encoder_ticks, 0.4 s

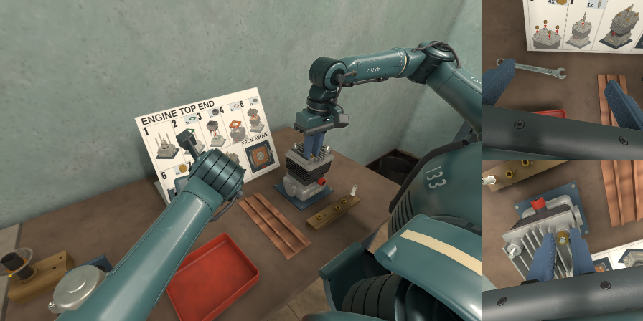R joints 110 24 -94 104 -71 90 -95, 398 -44 183, 0 0 -100, 11 99 0, 19. L joints 113 82 -103 139 -115 64 54, 432 267 183, 69 -13 -71, -18 -98 1, 110. Torso joints 361. Base. Camera 70 389 525, 69 -43 -58, -54 -84 -2
3305,2319,976,3229,1242,3067,970,19,3334,2983,876,3630,738,2779,2660,110,361,0,0,2048

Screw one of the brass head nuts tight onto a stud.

3271,2320,1016,3228,1219,3098,537,6,3335,2983,877,3630,740,2779,2660,110,360,0,0,2048
